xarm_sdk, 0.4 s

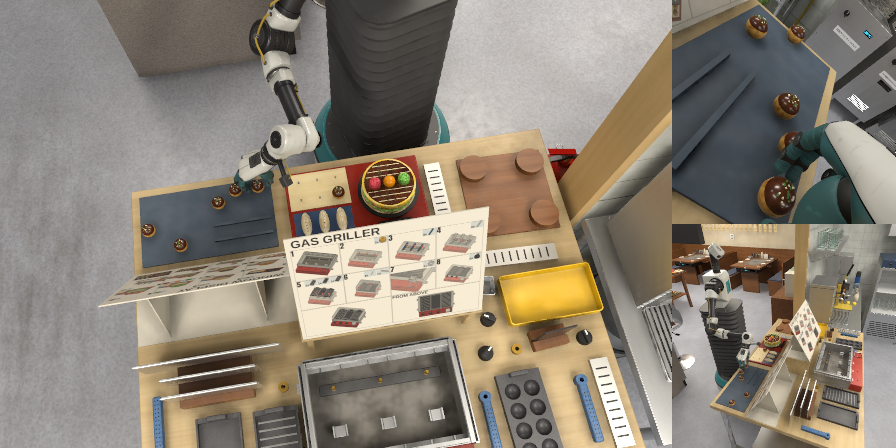R 330 -575 28, 0 0 -100, -25 -97 0, 42, tips 15 18 124, 24 75 125, 6 75 125, -10 41 66, -22 39 59. Base. Camera 1090 -641 1538, -35 13 -93, 41 91 -2
arm.set_servo_cartesian([330.3, -575.5, 28.5, -179.8, 0.3, -14.4])
arm.set_gripper_position(370)
arm.move_thumb(14.5, 18.1, 124.3)
arm.move_index(23.6, 74.8, 125.1)
arm.move_middle(6.3, 74.9, 125.5)
arm.move_ring(-9.9, 40.7, 65.5)
arm.move_little(-21.6, 39.5, 59.4)
base.move(0.0, 0.0, 0.0)

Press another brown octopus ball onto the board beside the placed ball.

arm.set_servo_cartesian([330.4, -575.6, 28.7, -179.9, 0.3, -14.4])
arm.set_gripper_position(257)
arm.move_thumb(14.6, 24.7, 124.3)
arm.move_index(23.6, 68.8, 125.1)
arm.move_middle(6.3, 66.9, 125.5)
arm.move_ring(-9.9, 40.8, 65.1)
arm.move_little(-21.5, 39.7, 59.1)
base.move(0.0, 0.1, 0.0)
